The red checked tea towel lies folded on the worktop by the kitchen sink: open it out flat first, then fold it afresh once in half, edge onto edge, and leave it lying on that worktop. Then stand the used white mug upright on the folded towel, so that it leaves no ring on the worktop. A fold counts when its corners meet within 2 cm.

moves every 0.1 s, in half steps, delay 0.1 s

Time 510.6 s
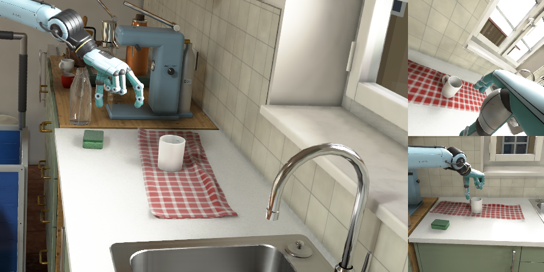C520 R450623648519598496596481479102t518495648i529615649m507615649r489548579l474547571e309574702

hold
hold
hold
hold
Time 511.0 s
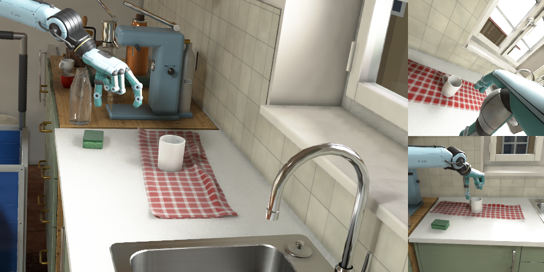C520 R450623648518598496596481479102t518495648i529615649m507615649r489548579l474547571e309574702

hold
hold
hold
hold
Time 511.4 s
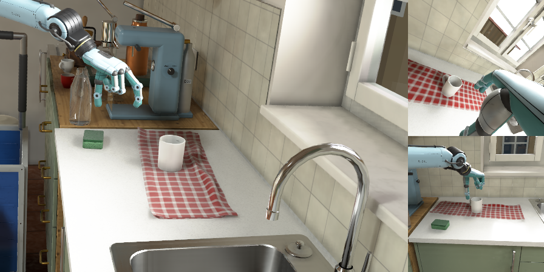C520 R450623648518598496596481479102t518495648i529615649m507615649r489548579l474547571e309574702

hold
hold
hold
hold
